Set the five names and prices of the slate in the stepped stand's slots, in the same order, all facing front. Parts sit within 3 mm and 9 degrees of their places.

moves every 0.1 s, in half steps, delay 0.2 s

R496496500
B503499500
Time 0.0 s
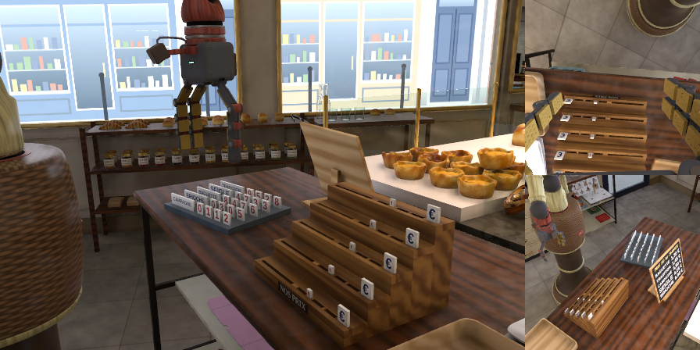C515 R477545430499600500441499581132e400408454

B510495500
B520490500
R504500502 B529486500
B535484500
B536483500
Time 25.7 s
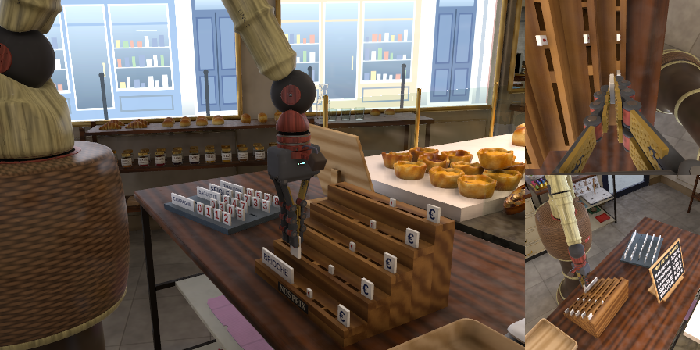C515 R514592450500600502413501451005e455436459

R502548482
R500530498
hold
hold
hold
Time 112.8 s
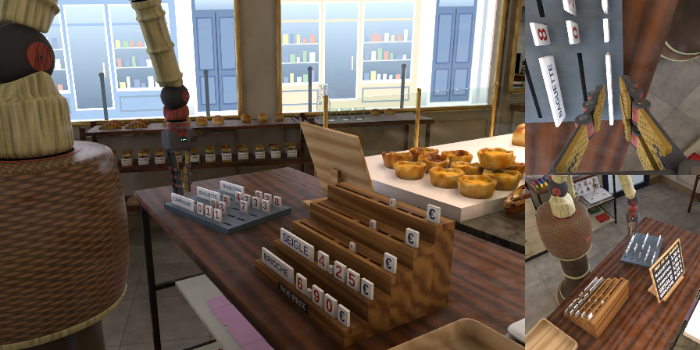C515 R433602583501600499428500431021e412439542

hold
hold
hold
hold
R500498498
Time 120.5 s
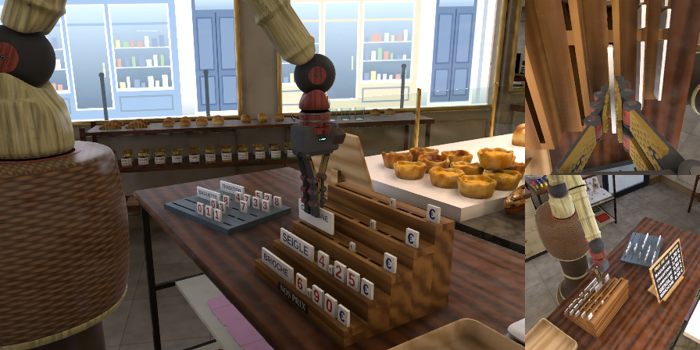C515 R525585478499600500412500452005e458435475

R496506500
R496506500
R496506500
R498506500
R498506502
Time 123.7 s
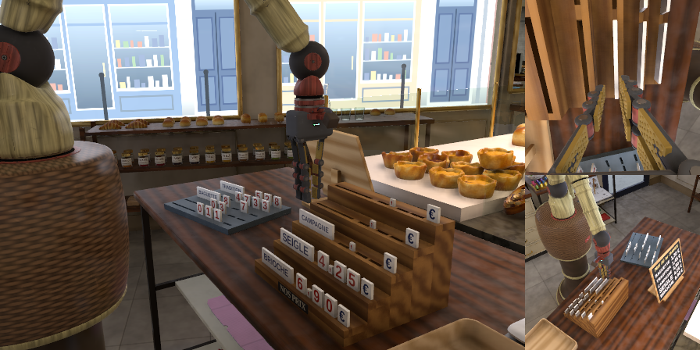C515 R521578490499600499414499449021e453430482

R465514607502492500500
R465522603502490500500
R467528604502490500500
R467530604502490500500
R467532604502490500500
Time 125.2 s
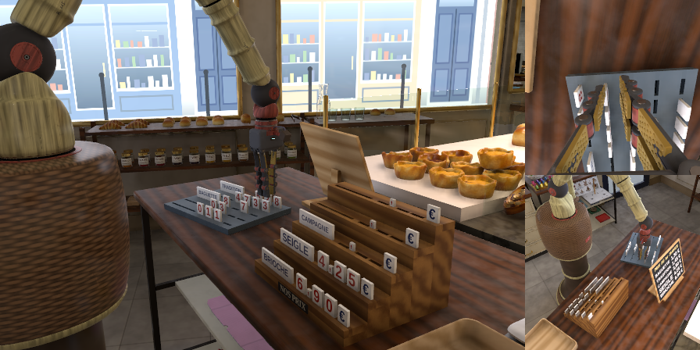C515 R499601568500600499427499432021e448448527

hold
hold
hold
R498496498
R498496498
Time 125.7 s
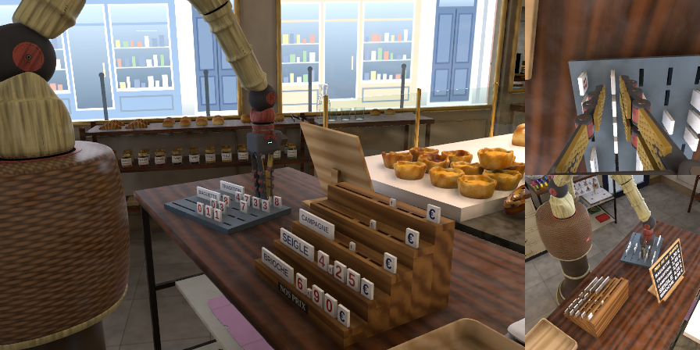C515 R498603571500600499428500431021e448450530

hold
R500496496
R501496494
R501496494
hold
hold
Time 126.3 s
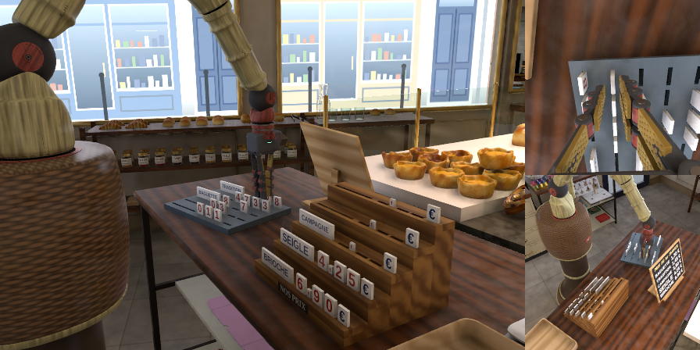C515 R498603571500600500428500431021e448450530

R498510498
R498524498
R496536498
R500532498
R498520496
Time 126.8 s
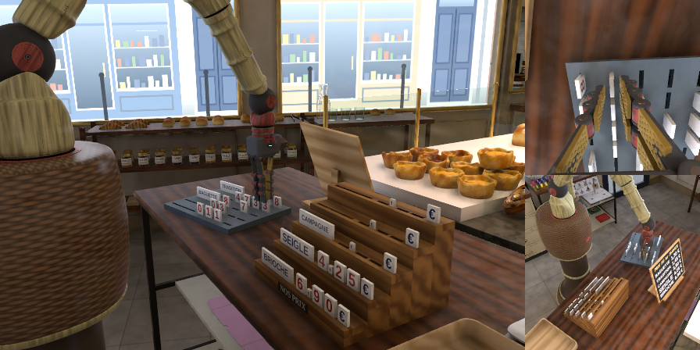C515 R497608571500600500428500431021e449453531

hold
hold
hold
hold
R500498498500500500479
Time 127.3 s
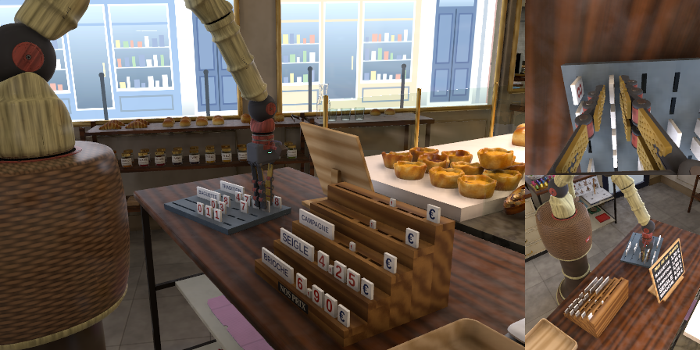C515 R497611571500600500428500431021e450455531

hold
hold
hold
hold
hold
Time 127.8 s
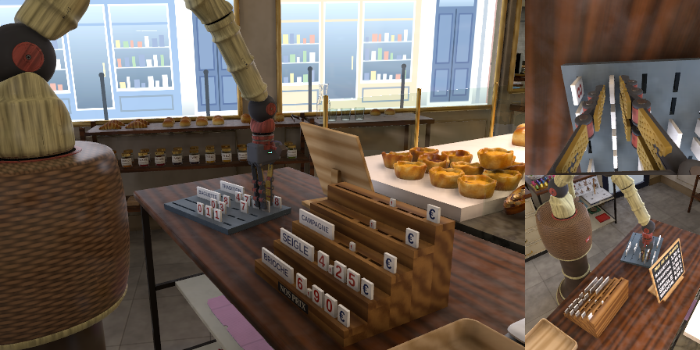C515 R497611571500600499428500431018e450455531

hold
hold
hold
hold
hold
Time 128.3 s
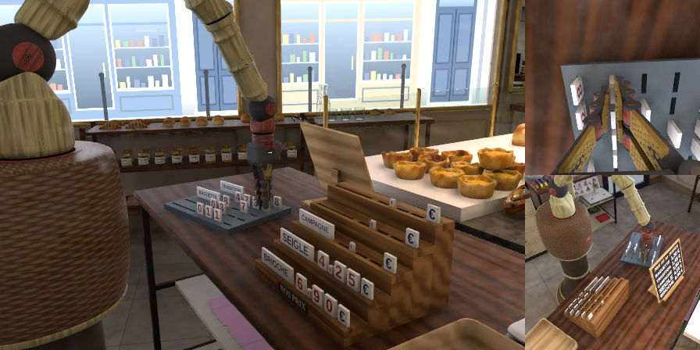C515 R497611571500600499428500431005e450455531

hold
R498490498
R498478498
R500452498
R500426496
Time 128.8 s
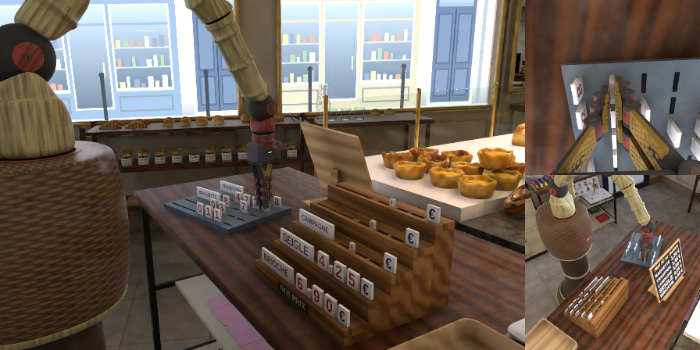C515 R497609571500600500428500431005e450454531

R503412486
R507420468
R517436443500502500500
R529454418500504500500
R535464399500506500500
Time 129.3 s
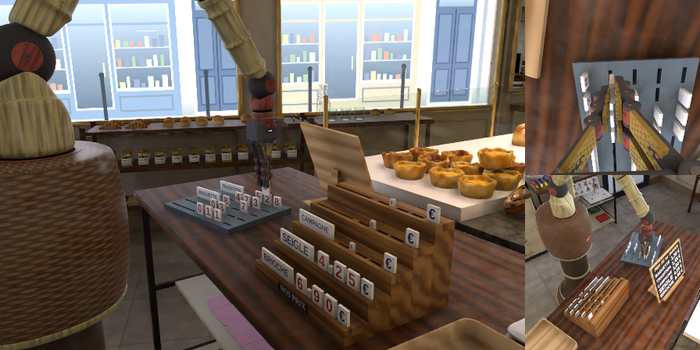C515 R499591566501600500427500431005e445441524

R535468393500506502500
R535466393498506500500
R535466395498508500500
R535466395498508500500
R535466395498508500500
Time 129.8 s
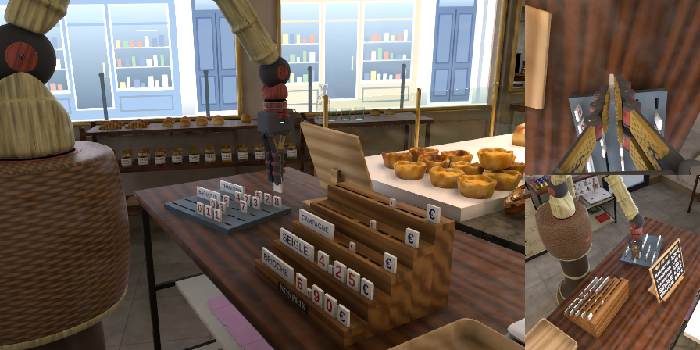C515 R507584543500600501424500435005e447434511

R535466393498508500500
R533468394498508500500
R533468394498508500500
R533468394498508500500
R533476392498508500500
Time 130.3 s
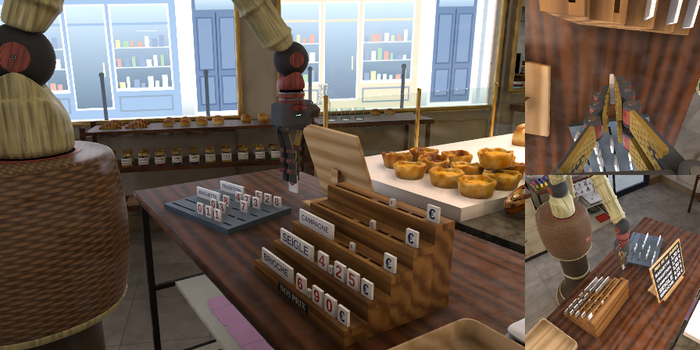C515 R517576514500600501419500441005e449428493

R535484393498508498500
R535492393498506498500
R535496393498506500500
R535498393498508500500
R535500393498508500500
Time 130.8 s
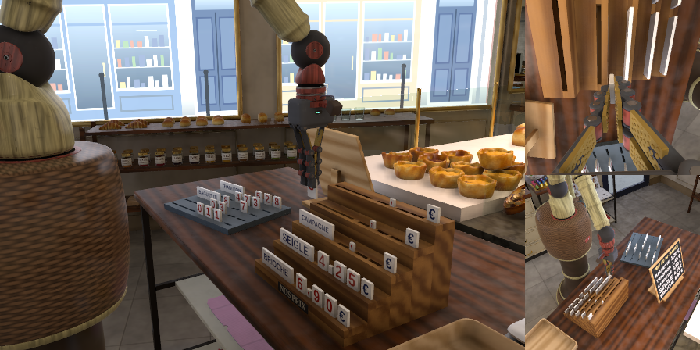C515 R526573486500600501416500446005e453428479

R533502394498506498500
R531504398498506498500
R527518414
R519538439
R507552468498502500500
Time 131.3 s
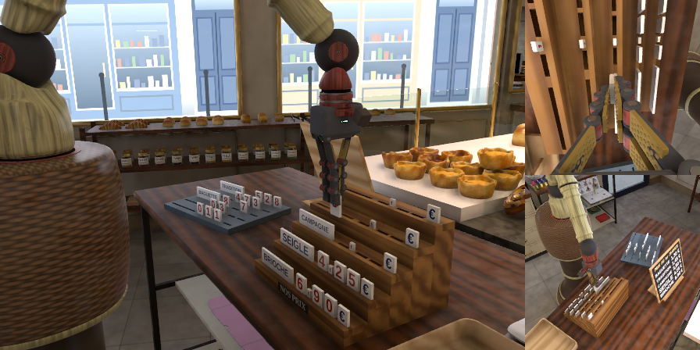C515 R535575460500600501413501451005e458433466

R503544490
R498526500
R496510502
hold
hold
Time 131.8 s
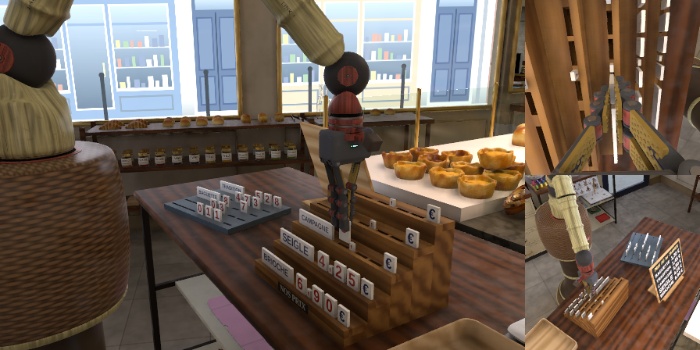C515 R537584456500600500412500452005e463439464

hold
hold
hold
R496496504
hold
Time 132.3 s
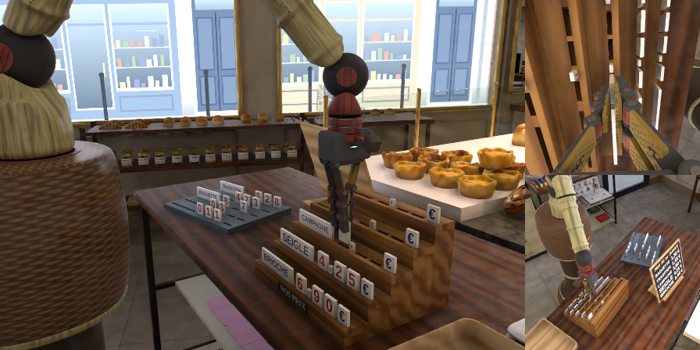C515 R537584456500600500412500452005e463440464

R496496504
hold
hold
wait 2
R496502500
R496506500
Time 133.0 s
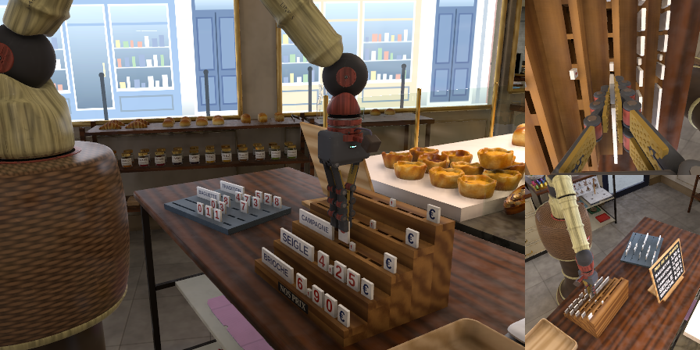C515 R537584457500600500412500452005e463439464

R496510500
R498508500
R496508502
R496508502
R496508502
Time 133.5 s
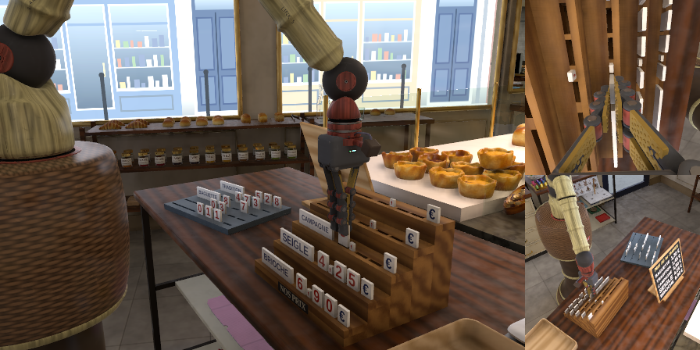C515 R537587457500600500412500452005e464441464

R496508500
R498506500
R498506500
hold
hold
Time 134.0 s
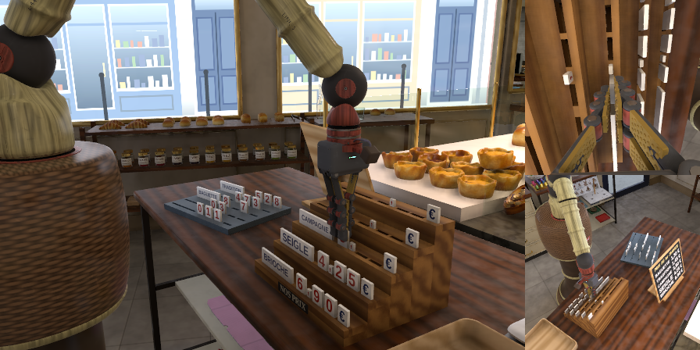C515 R537590457500600500412500452005e465443464

hold
hold
R496496500500500500515
hold
hold
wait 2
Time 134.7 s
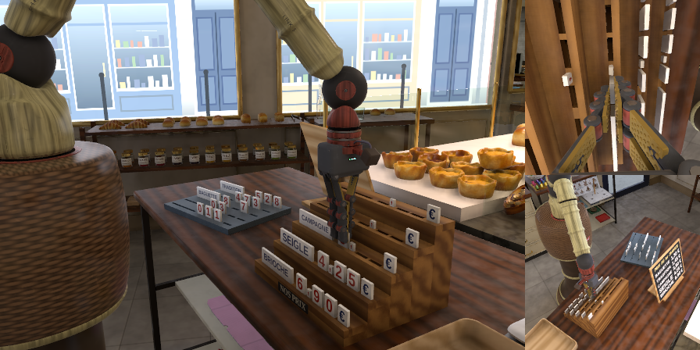C515 R537590457500600500412500452007e465443464

hold
hold
R498484502
R498468502
R495444508
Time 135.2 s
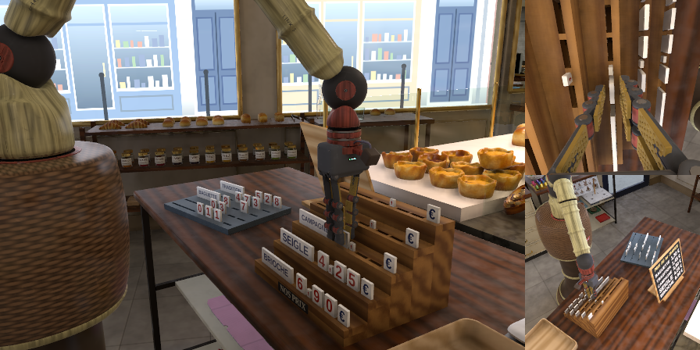C515 R536590457500600500412500452021e465443464

R493430515500498500500
R486434545
R479454577500496500500
R473470602500494500500
R473474610500494500500
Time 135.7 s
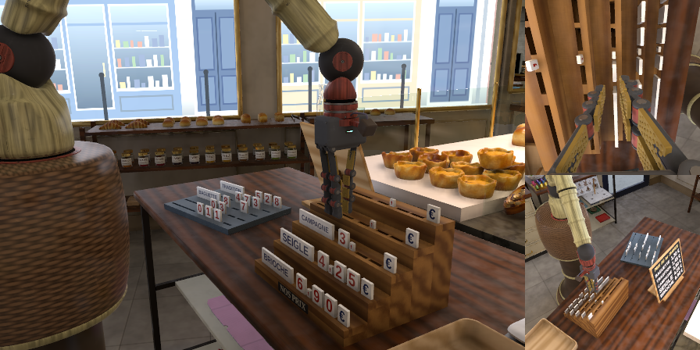C515 R534576465501600500413500451021e458433469

R472474612502494502500
R470476612502494502500
R470480612502492500500
R470486614502492500500
R468502612502492500500
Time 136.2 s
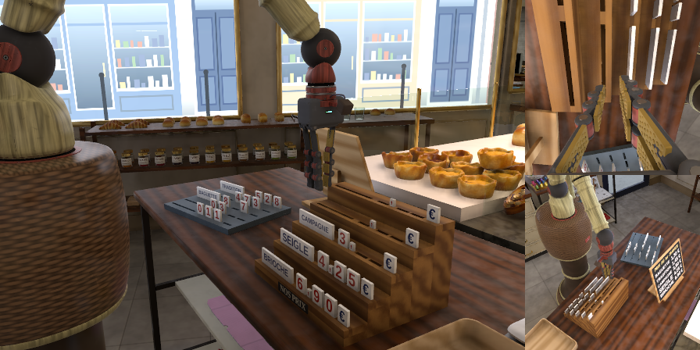C515 R528571493500600499416500446021e452428483

R470516612502492500500
R471532608502492500500
R475540606502492500500
R473544604502492500500
R473544606502494500500
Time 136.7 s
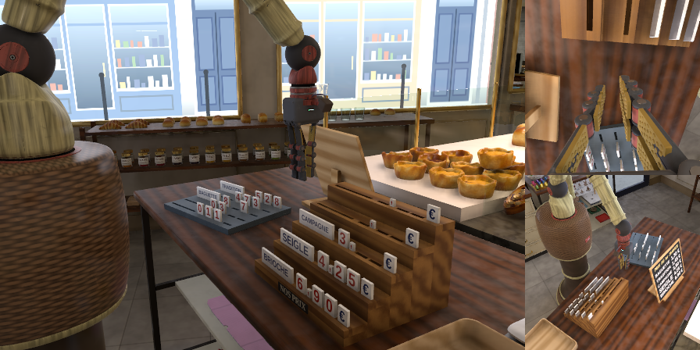C515 R521576521500600500420500440021e452431497

R471544606502494500500
R471544604502492500500
R473544604502492500500
R473544604502494500500
R475544604502494498500
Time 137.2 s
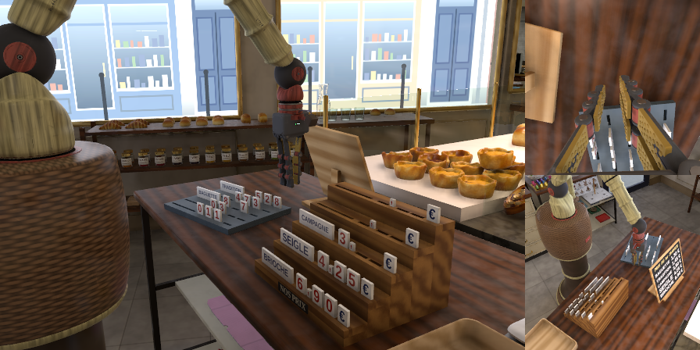C515 R515588548500600499424499435021e453441513

R475544602502494498500
R476544596502494500500
R476540588502496500500
R482530565
R488520541
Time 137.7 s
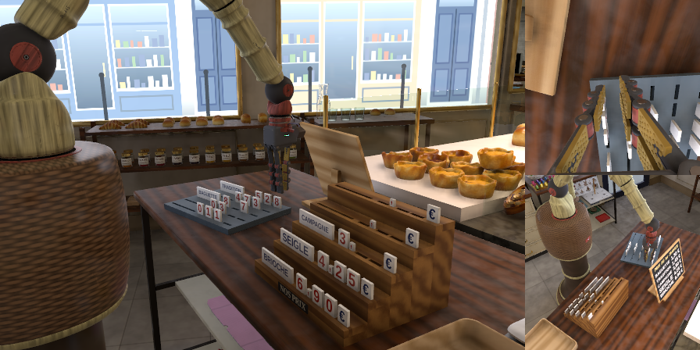C515 R509599571500600499427499432021e453450526

R497510516
R500500502502498500500
R500496496
hold
hold
